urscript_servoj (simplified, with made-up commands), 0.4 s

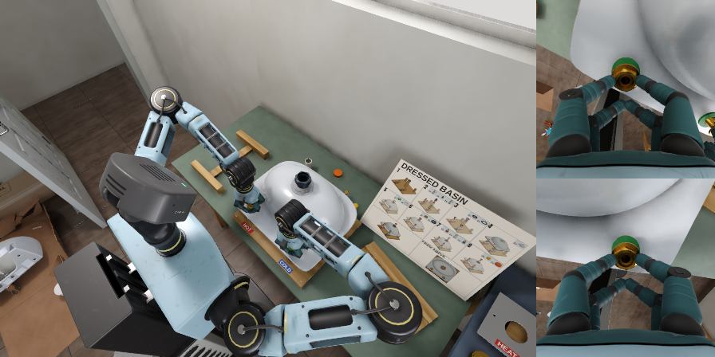R joints 104 45 -106 135 -87 79 -13, 319 -112 162, 0 0 -100, 19 -98 0, 22, tips 19 -19 130, 19 20 131, -19 5 126, -19 -6 126. L joints 118 38 -118 133 -81 68 29, 322 103 161, 1 0 -100, 50 -86 0, 23, tips 19 19 131, 19 -20 130, -19 -6 127, -19 6 127. Torso joints 668. Base. Camera 82 -343 1013, 35 47 -81, 73 -68 -7
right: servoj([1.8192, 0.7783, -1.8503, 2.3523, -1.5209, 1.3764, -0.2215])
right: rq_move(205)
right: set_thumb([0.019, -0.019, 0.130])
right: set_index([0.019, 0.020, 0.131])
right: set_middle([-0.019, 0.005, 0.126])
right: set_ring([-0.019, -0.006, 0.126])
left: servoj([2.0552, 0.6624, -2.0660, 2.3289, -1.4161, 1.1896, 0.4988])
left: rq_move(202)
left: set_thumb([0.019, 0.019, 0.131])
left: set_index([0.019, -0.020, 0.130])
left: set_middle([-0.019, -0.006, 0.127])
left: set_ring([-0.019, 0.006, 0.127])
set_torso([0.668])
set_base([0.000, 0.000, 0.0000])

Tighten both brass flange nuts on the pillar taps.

right: servoj([1.8263, 0.6976, -1.8555, 2.3015, -1.5089, 1.3538, 0.8912])
right: rq_move(239)
right: set_thumb([0.019, 0.000, 0.123])
right: set_index([0.019, -0.010, 0.117])
right: set_middle([-0.019, -0.008, 0.119])
right: set_ring([-0.019, 0.008, 0.119])
left: servoj([2.0208, 0.7602, -2.0597, 2.3578, -1.4549, 1.2308, -0.6407])
left: rq_move(236)
left: set_thumb([0.019, 0.004, 0.125])
left: set_index([0.019, 0.006, 0.120])
left: set_middle([-0.019, 0.003, 0.122])
left: set_ring([-0.019, -0.004, 0.122])
set_base([0.000, 0.000, 0.0001])
